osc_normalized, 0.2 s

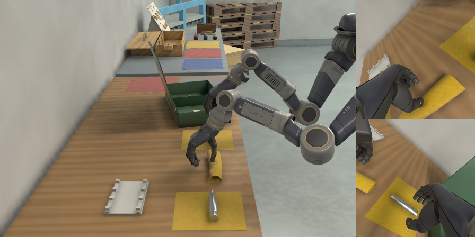R 575 -117 952, -1 0 -100, 100 0 -1, 50, tips 15 14 124, 21 79 126, 4 79 125, -12 80 122, -28 81 109. L 632 115 877, -14 1 -99, -99 6 14, 37, tips 13 -21 124, 21 -72 126, 4 -73 125, -12 -73 122, -28 -75 109. Base. Camera 621 1350 1542, 7 -92 -38, -100 -6 -4

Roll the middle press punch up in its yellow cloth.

[0.000, 0.000, 0.000, 0.000, 0.000, 0.000, -0.04, 0.000, 0.000, 0.000, 0.000, 0.000, 0.000, 0.000, 0.000, 0.000, 0.000, 0.000, 0.000, 0.000, 0.000, 0.000, 0.010, -0.001, 0.000, 0.000, 0.000, 0.000, 0.31, 0.012, -0.010, 0.000, 0.000, 0.000, 0.000, 0.000, 0.000, 0.000, 0.000, 0.000, 0.000, 0.000, 0.000, 0.000, 0.000, 0.000, 0.000]
